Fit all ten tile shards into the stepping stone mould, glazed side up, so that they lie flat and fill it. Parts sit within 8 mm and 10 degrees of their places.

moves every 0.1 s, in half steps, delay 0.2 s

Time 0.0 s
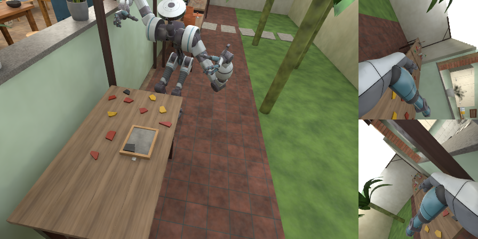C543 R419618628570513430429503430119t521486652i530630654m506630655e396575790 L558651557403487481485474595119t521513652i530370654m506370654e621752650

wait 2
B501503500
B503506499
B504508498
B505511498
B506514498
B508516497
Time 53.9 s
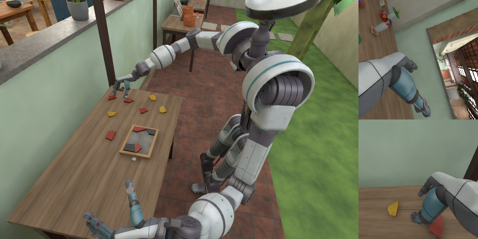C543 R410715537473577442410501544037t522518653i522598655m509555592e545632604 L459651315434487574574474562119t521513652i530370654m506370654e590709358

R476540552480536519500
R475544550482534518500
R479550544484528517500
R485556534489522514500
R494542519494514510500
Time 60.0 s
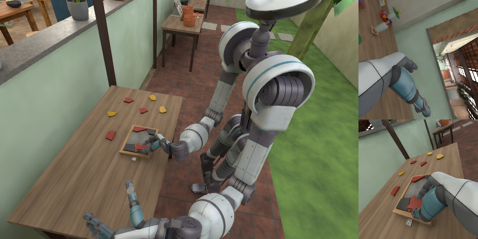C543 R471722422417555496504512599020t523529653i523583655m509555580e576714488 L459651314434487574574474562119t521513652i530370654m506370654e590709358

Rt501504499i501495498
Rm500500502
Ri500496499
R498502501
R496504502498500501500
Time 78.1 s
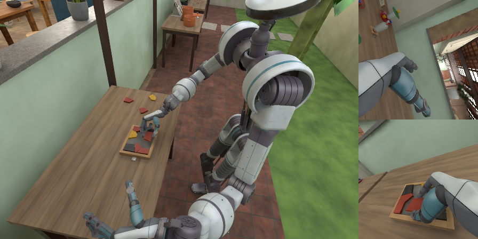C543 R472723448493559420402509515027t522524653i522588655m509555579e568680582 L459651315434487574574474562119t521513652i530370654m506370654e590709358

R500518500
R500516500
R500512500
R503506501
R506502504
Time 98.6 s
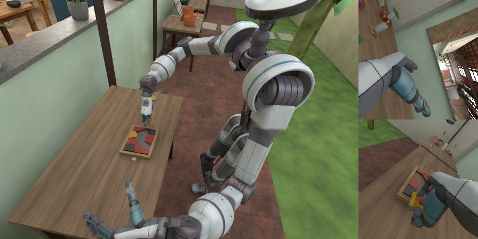C543 R467721469499600503496503400022t524528634i525586636m509555579e524643587 L459651315434487574574474562119t521513652i530370654m506370654e590709358

R477524449500476500500
R490518474500490500500t500505498i500495499m500501500
Rt500504499i500497500
Rt499496502i499501503m500499514
Rt500498502i500499503
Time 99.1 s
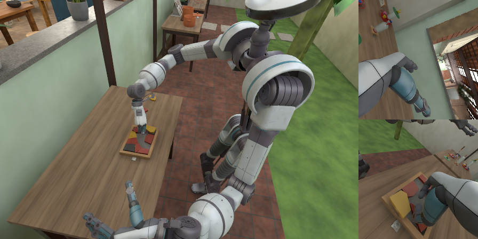C543 R462725457499600503517503401007t525538631i527575632m509556579e513649574 L459651315434487574574474562119t521513652i530370654m506370654e590709358

Rt500502502i500498502
Rt500504501i501496501
Rt500505500i501495500
Rt500505500i501495500
Ri500495500
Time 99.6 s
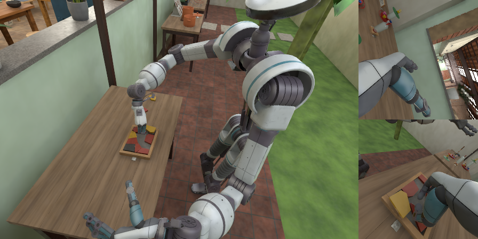C543 R462725457499600503517503401004t524539633i527572636m509554593e513649574 L459651315434487574574474562119t521513652i530370654m506370654e590709358

Rt500504500i500495500
Rt500504500
Ri500498501
Rt500498505i498508508
Rt499481516i495529518
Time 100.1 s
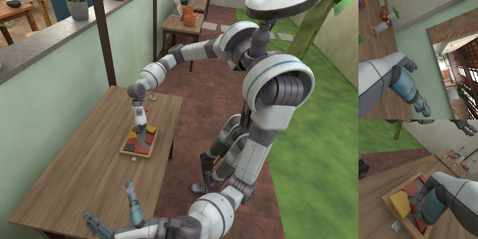C543 R462725457499600503516503401000t524545634i528565636m509554593e513649574 L459651315434487574574474562119t521513652i530370654m506370654e590709358

Rt497458520i494550517
Rt496453513i496548508
Rt498464503i499534498
Rt500479497
hold
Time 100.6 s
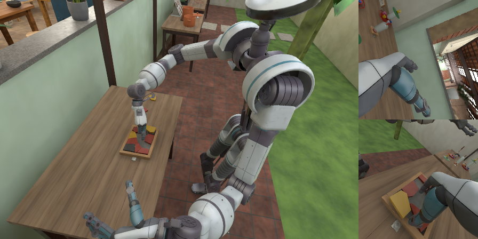C543 R462725457499600503516503401072t521496654i521623654m509554593e513649574 L459651315434487574574474562119t521513652i530370654m506370654e590709358

hold
R500484500t500503501i500496502
R500466504t500509501i500489502
R501450524500496500500t500512501i500486502
R503448552500494500500t500512500i500487500
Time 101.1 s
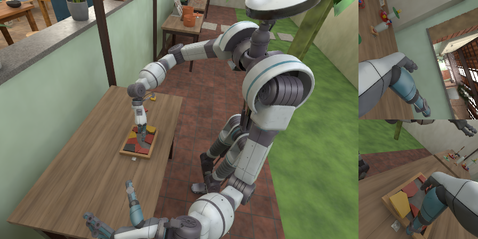C543 R462721457499600503517503401078t522491653i521624654m509554593e513647575 L459651315434487574574474562119t521513652i530370654m506370654e590709358

R504464587499490498500t500511500i500489500
R506488613499486498500t500507500i500496500
R507502625499482498500t500507500i500495500e551464560
R507502625499482498500t500504500e549462556
R505500624499482498500t500508500i501492500m500500498e547464551
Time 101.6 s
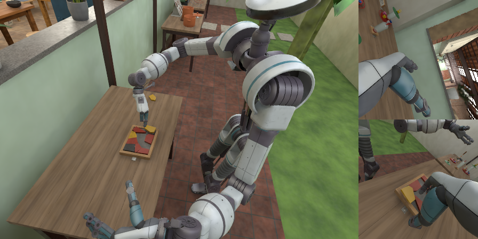C543 R464714480498600502527503404055t522507653i521609655m509554593e523639588 L459651315434487574574474562119t521513652i530370654m506370654e590709358

R507504625501480497500t500502500i500499500m500500501e543470543
R507500624499480498500m500500501e541470538
R505500624499480498500
R507504625501480497500
R507502625501480497500
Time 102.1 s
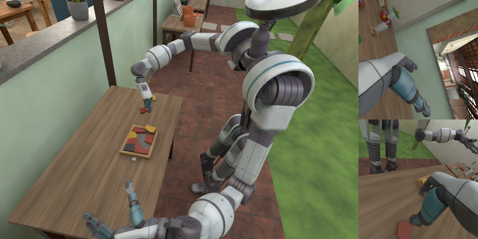C543 R465714511499600500543501410049t522511653i522606655m509554593e535631600 L459651315434487574574474562119t521513652i530370654m506370654e590709358

R505500624502480499500
R507504624502482499500e526474521
R506518617501484497500e519480515
R505530611501486497500
R505542584502490499500
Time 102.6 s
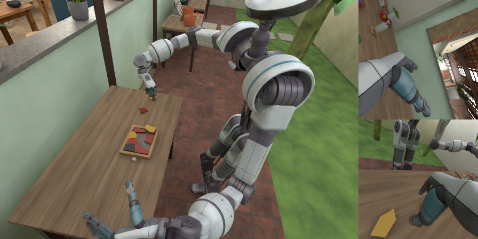C543 R467716543499600500557500418049t522510653i522606654m509555593e543624606 L459651315434487574574474562119t521513652i530370654m506370654e590709358

R503542556502494499500
R500530527
R500512509
hold
hold
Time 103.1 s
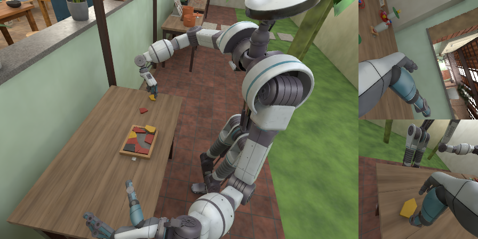C543 R468724557500600500561499421049t522510653i522606654m509555593e544626606 L459651315434487574574474562119t521513652i530370654m506370654e590709358

hold
Rt500497501i500503501
Rt499490501i500508501
Rt500484501i500517500
Rt500482499i500516499
Rt500487498i500511498
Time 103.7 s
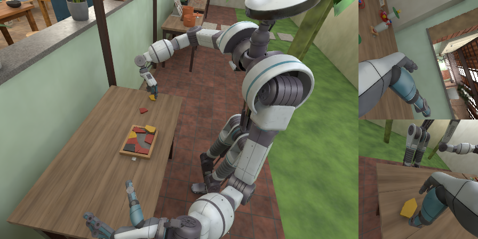C543 R468724556500600500561500421065t521500654i521616656m509555593e544626606 L459651315434487574574474562119t521513652i530370654m506370654e590709358

Rt500492498i500507498
hold
hold
R499484498t500503501i500498501
R499466494t500507502i500494502
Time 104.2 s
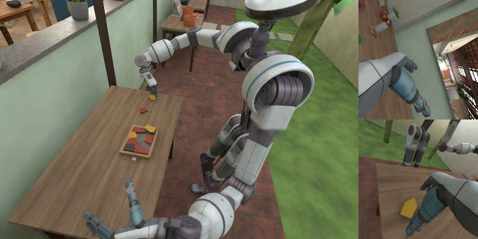C543 R468724556500600500561500421085t521486652i521629653m509555593e544626606 L459651315434487574574474562119t521513652i530370654m506370654e590709358

R499452471501506502500t500510501i500491501
R499454443501514502500t500511500i500490501
R498470408504524503500t500510500i500490500
R495490385504532503500t500509500i500491500e490504494
R496502373504538503500t500505500i500490500e484510490
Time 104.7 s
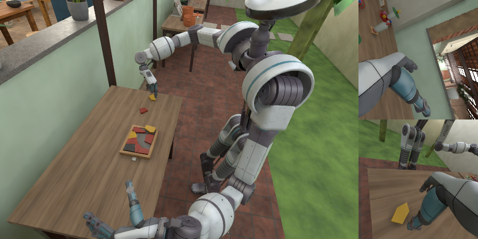C543 R467714546499600502554502416065t522500653i521616655m509555593e545623607 L459651315434487574574474562119t521513652i530370654m506370654e590709358

R494502372504540503500t500504500i500495500e480512487
R496504373504542503500t500504500i500496500
R495502371504544505500i500498500
R496504373504546503500t500504500
R495504371504546503500t500501500i500498500
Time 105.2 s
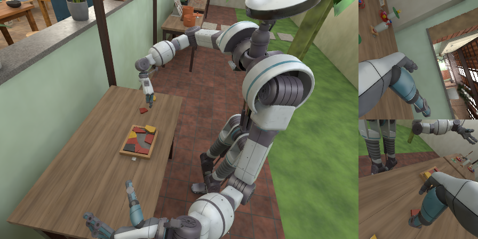C543 R466714513499600508520508402053t522507653i521607655m509555593e539627603 L459651315434487574574474562119t521513652i530370654m506370654e590709358

R494502372505544502500t500505500i501493500m500500498
R495502371505540502500t500501500i500499500m499500500e447534455
R494504374504536503500i500502500e443538446
R495506380504532503500m500500501e444542440
R497516402503524501500e455544444
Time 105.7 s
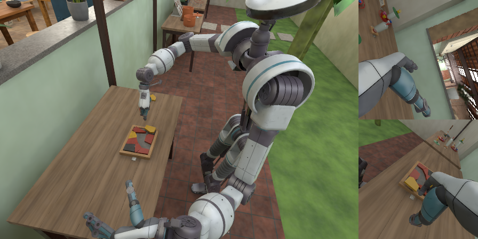C543 R465715481502599513484513402048t522511653i522604655m508554593e527636592 L459651315434487574574474562119t521513652i530370654m506370654e590709358

R497522430501514502500e467536456
R499520465
hold
hold
hold
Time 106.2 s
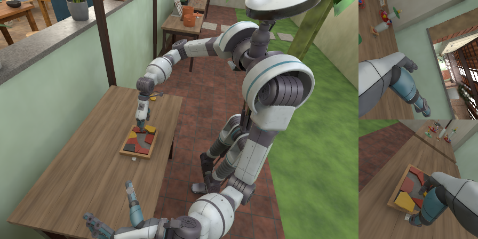C543 R465718465503599514472514405049t522510654i522606655m508555593e519644583 L459651315434487574574474562119t521513652i530370654m506370654e590709358

hold
R499500498
R499508498
R500524500499502498500
R501536502
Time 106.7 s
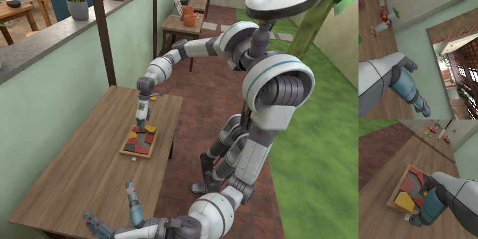C543 R465719465502599513472514405049t522510654i522606655m508555593e519644583 L459651315434487574574474562119t521513652i530370654m506370654e590709358

R500536500
R499524498
R500516500
R500508504
R503504512
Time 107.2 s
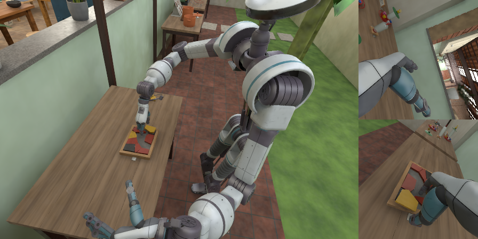C543 R465726465504599513471513405049t522510654i522606655m508555593e520647582 L459651315434487574574474562119t521513652i530370654m506370654e590709358

R503500516
R504500518
R502500517
R497500517
R494500516
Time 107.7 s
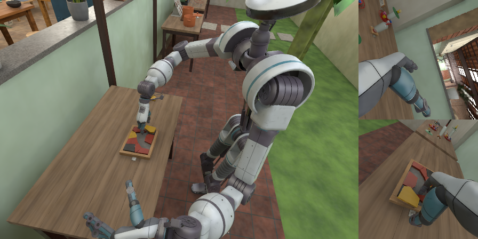C543 R465726469503599513471513405050t522510654i522606655m508555593e522646584 L459651315434487574574474562119t521513652i530370654m506370654e590709358

R492500515
R494500512i499499500
hold
R500496500
R502488495
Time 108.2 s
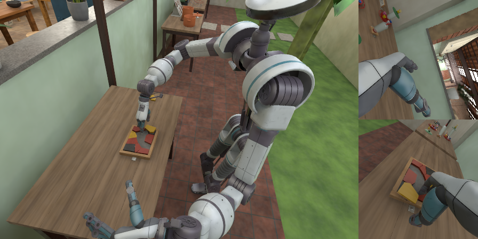C543 R464726472503599513471513405049t522510653i521606655m508555593e523645586 L459651315434487574574474562119t521513652i530370654m506370654e590709358

R502476495
R500466496
R501460497
R502460499
R501468502
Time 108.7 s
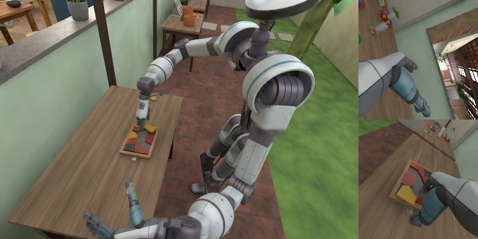C543 R464720471503599513471513405049t522510653i521605655m508555593e523643586 L459651315434487574574474562119t521513652i530370654m506370654e590709358

hold
hold
hold
hold
R510506493496510502500t500501500i501499500
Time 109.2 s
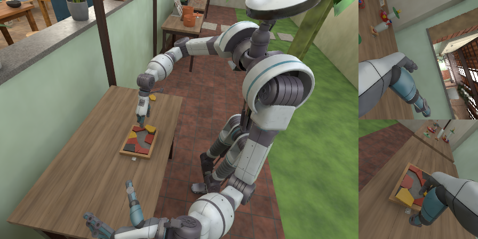C543 R465716471503599513471514405049t522510653i521605655m508555593e523641587 L459651315434487574574474562119t521513652i530370654m506370654e590709358

R520512486491520504500t500503498i501495494
R531518481486530507500t501507491i502492488
R532518480483536511500t502510483i502491483
R532518480485534510500t502508484i501497492
R528516484488526508500t501504490i501498494
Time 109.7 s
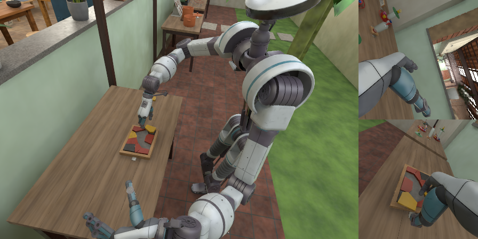C543 R469719467501600504453504412036t523519645i523595642m508555593e529645590 L459651315434487574574474562119t521513652i530370654m506370654e590709358

R515508490494514505500t500502496i501499497e518512505
Rt500501499
hold
hold
R502516499500498500500
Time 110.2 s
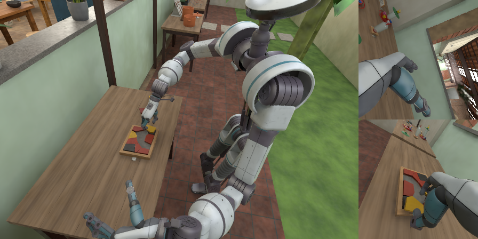C543 R473721465497600499443497418030t524523635i525593636m508555593e534648591 L459651315434487574574474562119t521513652i530370654m506370654e590709358

R504530498
R504536500
R503528501
R502518499
hold
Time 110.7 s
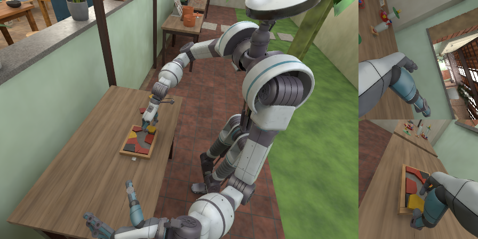C543 R474727465498600499444497417030t524523635i525593636m508555593e535651590 L459651315434487574574474562119t521513652i530370654m506370654e590709358

hold
hold
R498500501498500496500t500502498i500497499
Rt500504498i500495499
R498500501500500500500
R500500500502500504500t500503500i501495500
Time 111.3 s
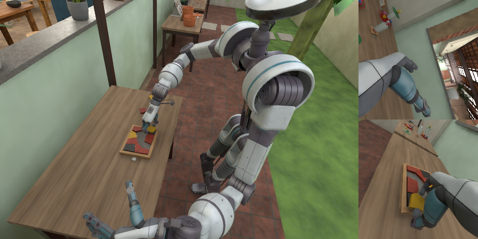C543 R474728465499600498444498418028t524525634i525592635m508555593e535651590 L459651315434487574574474562119t521513652i530370654m506370654e590709358

R502500499501500502500t500499500i501495500
R500500500499500498500t500501500i500499500
Rt500504499i500498499m500500497
Rt500506499i500497499m500499496
hold
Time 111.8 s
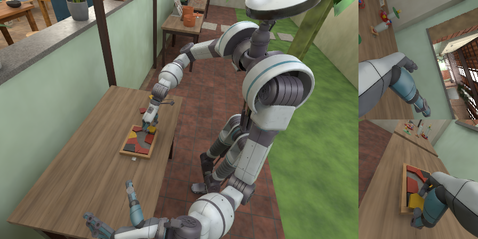C543 R474728465499600498444498417024t524526633i525587636m508555593e535651590 L459651315434487574574474562119t521513652i530370654m506370654e590709358

Rm500500497
hold
R500498500m500501498
R500494500
R500490500
R500488500i501495499m500500499
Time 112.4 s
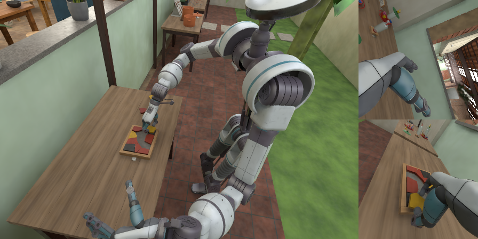C543 R474727465499600498444497417023t524528633i525587635m509555587e535651590 L459651315434487574574474562119t521513652i530370654m506370654e590709358

R500488500t501505499i501495498m500500498
R500490500
Rt501507498i501494498m500500498
hold
Rt500508498i501493498m500500497
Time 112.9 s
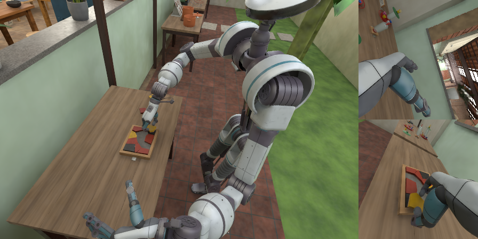C543 R474725465499600498444498418023t524528634i525587635m509555585e535650591 L459651315434487574574474562119t521513652i530370654m506370654e590709358

Ri501492497m500500497
Rt501509498i502491497m500500497
R502504499
R502510499t501509497m500501498
R502514499
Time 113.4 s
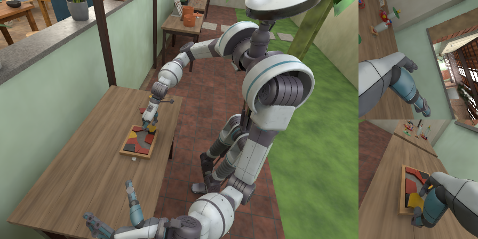C543 R474725465499600498444498417022t524528634i525587636m509555581e535650591 L459651315434487574574474562119t521513652i530370654m506370654e590709358

R500512500
hold
R501506502
hold
hold
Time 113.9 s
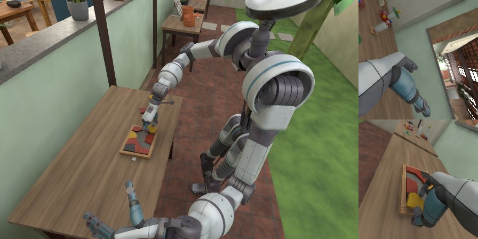C543 R474727464498600498444497417022t524529633i526586635m509556580e535651590 L459651315434487574574474562119t521513652i530370654m506370654e590709358

R501506502501500502500t500505499i500496499
R501506502504500503500t500500501i500499500
R501506502503500501500t500499500i500501500
R498504501499500498500t500498500
R495504504i500502500
R492502506t500498500i500502500
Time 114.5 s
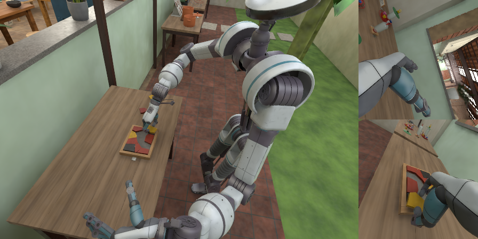C543 R474727464498600498444497417023t524528634i525587635m509556580e535651590 L459651315434487574574474562119t521513652i530370654m506370654e590709358

R494500505t500495501i499505500
Rt500496500i499505500m500500501
Rm500499506
Rt500500499i500501500m500498509
R502500499500502500500m500499509
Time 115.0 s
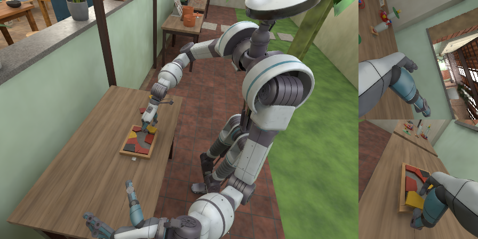C543 R473728465498600498444497417030t524524634i524593635m509555582e535651590 L459651315434487574574474562119t521513652i530370654m506370654e590709358

R507500497500508500500m500500507
R510500493500512500500
R508500494500510500500
Rm500500501
hold
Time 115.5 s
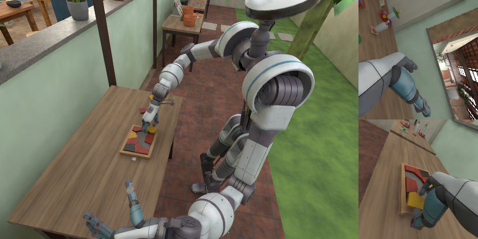C543 R474728464498600498439497421029t524524633i525593635m509554592e536653590 L459651315434487574574474562119t521513652i530370654m506370654e590709358

hold
R500500500499500498500t500503500i500497500
R500500500t500504500i500495500
R500500500500500500500t500504500
R500500500502500504500t500504500i501495500
R500500500501500502500t500503500i501495500
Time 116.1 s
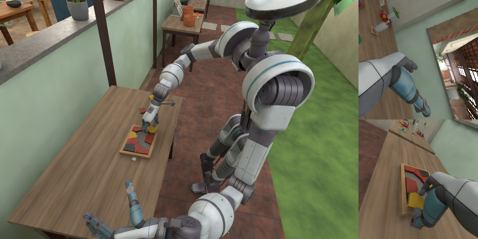C543 R474727464499600497438497421024t524527633i525589635m509554593e536653590 L459651315434487574574474562119t521513652i530370654m506370654e590709358

Rt500499500i500499500
R500502500499500498500t500502499i500497498m500500499
R500502500t501504498i501495497m500500496
Rt500502499i500497499
Rt500504499i500496500m500500496
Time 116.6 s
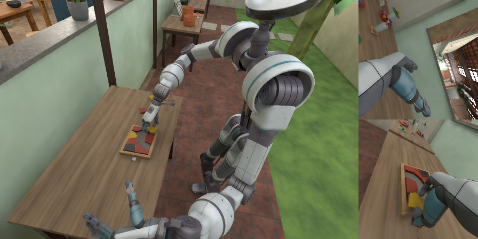C543 R474727464498600498438497421022t524528633i525586635m509554592e537653590 L459651315434487574574474562119t521513652i530370654m506370654e590709358

Rm500500497
R500498500t500504499i501495499m500500497
R500496500
R500492500m500500498
R500488500t500506498i501494498m500500498
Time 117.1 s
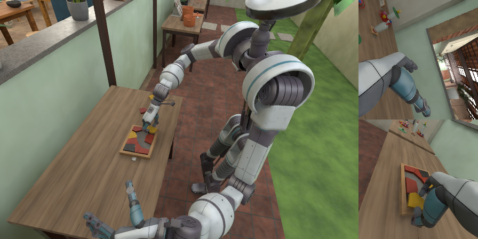C543 R474727464498600497438497421022t524528634i525586635m509554586e537653590 L459651315434487574574474562119t521513652i530370654m506370654e590709358

R500488500
R500490500t500507498i501493498m500500498
hold
Rt500508497i501491497m500501497
R500500500
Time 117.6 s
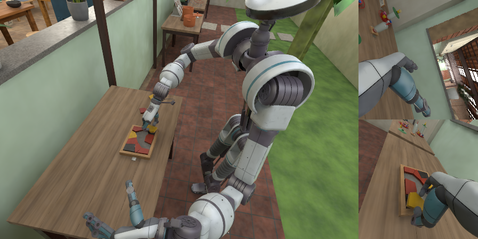C543 R474725464498600498438497421021t524529634i525586636m509555583e536652590 L459651315434487574574474562119t521513652i530370654m506370654e590709358

Rt501509497i502490497m500501497
R500498500500498500500
R494494496500492500500
R488492494501482502500
R481490489502472504500e468476493
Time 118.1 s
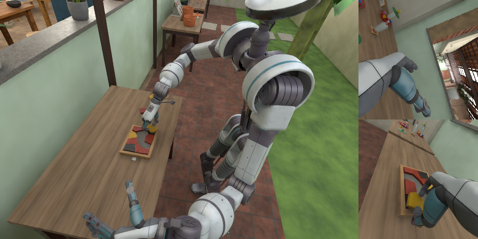C543 R474724464499600497439497421022t524529634i525586636m509556579e536652590 L459651315434487574574474562119t521513652i530370654m506370654e590709358

R479492488503466505500e462472490
R476494487501462506500
R479500488501460506500
R481500489501460506500
R481498489500460504500
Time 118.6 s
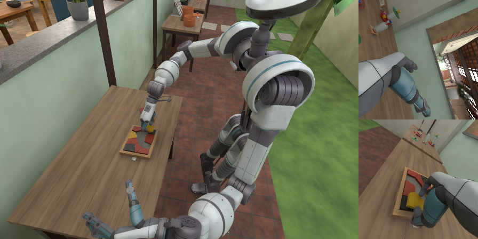C543 R469723462494600498463496407022t524529634i525586636m509556579e527646588 L459651315434487574574474562119t521513652i530370654m506370654e590709358

R480498490500460504500
R480500490501460506500
R479502488501462506500
R479504488498464505500
R481506489497470504500
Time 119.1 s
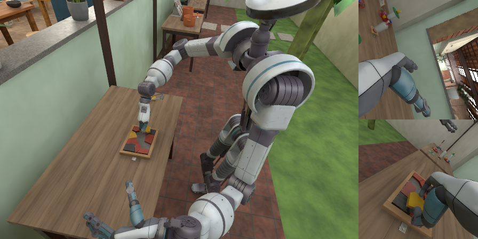C543 R464723459489599496499496400022t524529634i525586636m509556579e519643583 L459651315434487574574474562119t521513652i530370654m506370654e590709358

R485506492499478503500
R491504495501488502500
hold
hold
hold
